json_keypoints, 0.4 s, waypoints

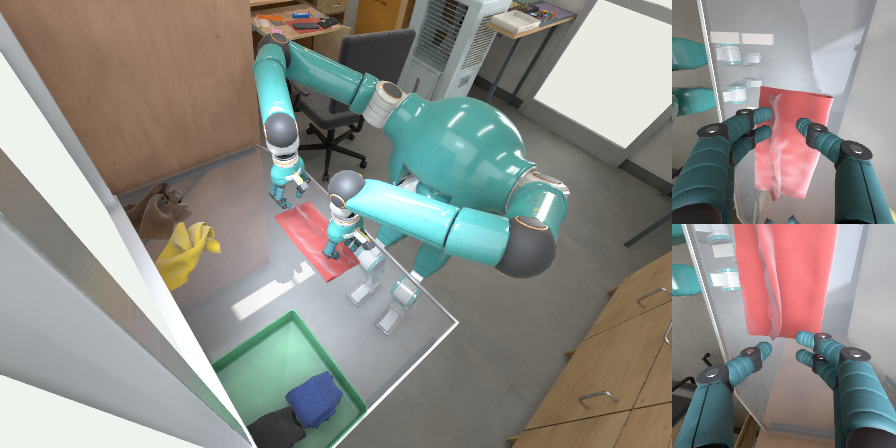R 421 -234 917, -15 0 -99, 99 -8 -15, 26, tips 0 -22 146, 12 21 147, -12 21 146. L 433 -20 917, -14 1 -99, 99 -8 -15, 26, tips 0 22 145, 12 -21 147, -12 -21 147. Base. Camera 814 227 1574, -50 -38 -78, -71 69 12
{"right": {"points": [438.8, -233.7, 1035.3, 398.5, -231.9, 919.9, 443.9, -235.3, 913.2], "thumb": [0.0, -22.3, 145.9], "index": [11.5, 21.0, 146.8], "middle": [-11.5, 20.7, 146.5]}, "left": {"points": [450.3, -21.9, 1035.3, 455.7, -21.9, 913.2, 410.2, -18.4, 919.9], "thumb": [0.0, 22.1, 145.5], "index": [11.5, -21.4, 146.9], "middle": [-11.5, -21.0, 146.6]}, "base": [0.0, 0.0, 0.000]}

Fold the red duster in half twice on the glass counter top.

{"right": {"points": [446.8, -229.3, 1026.4, 401.3, -226.2, 913.0, 446.5, -229.6, 904.2], "thumb": [0.0, -22.2, 145.9], "index": [11.5, 21.4, 147.0], "middle": [-11.5, 20.5, 146.5]}, "left": {"points": [458.0, -26.1, 1028.2, 457.0, -26.1, 906.0, 411.8, -22.6, 915.1], "thumb": [0.0, 21.9, 145.4], "index": [11.5, -21.7, 146.4], "middle": [-11.5, -21.2, 146.7]}}
